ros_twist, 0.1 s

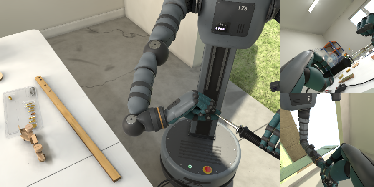R 493 -28 214, -5 94 -34, -52 26 81, 0, tips 16 38 124, 17 52 126, 6 45 65, -10 42 58, -22 41 52. L 576 97 219, 69 -44 -57, -45 37 -82, 15, tips 15 -31 124, 21 -61 125, 4 -61 125, -13 -59 121, -28 -57 109. Camera 1064 -104 771, -73 -17 -67, -22 98 0

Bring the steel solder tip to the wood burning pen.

right_twist: {linear: {x: -0.009, y: -0.002, z: -0.001}, angular: {x: 0.00, y: 0.00, z: 0.00}}
right_gripper: {position: 0.000}
right_thumb: {thumb_x: 0.000, thumb_y: 0.000, thumb_z: 0.000}
right_index: {index_x: 0.000, index_y: 0.000, index_z: 0.000}
right_middle: {middle_x: 0.000, middle_y: 0.000, middle_z: 0.000}
right_ring: {ring_x: 0.000, ring_y: 0.000, ring_z: 0.000}
right_little: {little_x: 0.000, little_y: 0.000, little_z: 0.000}
left_twist: {linear: {x: 0.000, y: 0.000, z: 0.000}, angular: {x: 0.00, y: 0.00, z: 0.00}}
left_gripper: {position: 0.001}
left_thumb: {thumb_x: 0.000, thumb_y: 0.000, thumb_z: 0.000}
left_index: {index_x: 0.000, index_y: 0.000, index_z: 0.000}
left_middle: {middle_x: 0.000, middle_y: 0.000, middle_z: 0.000}
left_ring: {ring_x: 0.000, ring_y: 0.000, ring_z: 0.000}
left_little: {little_x: 0.000, little_y: 0.000, little_z: 0.000}
